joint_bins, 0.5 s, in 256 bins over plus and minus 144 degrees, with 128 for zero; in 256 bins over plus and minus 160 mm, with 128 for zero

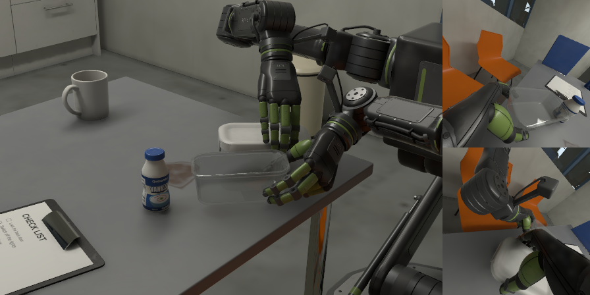R joints 107 78 -81 132 102 -69 13, 351 -215 75, 0 1 -100, 71 70 1, 93, tips 15 -8 124, 21 101 126, 3 100 126, -13 100 122, -28 95 107. L joints 96 -2 -97 106 -150 97 -7, 484 -149 53, 59 -62 -52, -72 -69 0, 68, tips 12 -4 125, 23 -87 125, 5 -86 125, -10 -43 56, -22 -42 51. Torso joints 127. Camera 1236 392 562, -68 -59 -44, -66 75 2

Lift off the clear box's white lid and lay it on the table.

123 130 125 131 122 133 128 208 127 127 128 128 128 128 127 127 128 128 127 128 128 128 128 128 128 128 128 128 128 128 141 129 128 128 128 128 128 128 128 128 128 128 128 128 128 128 128
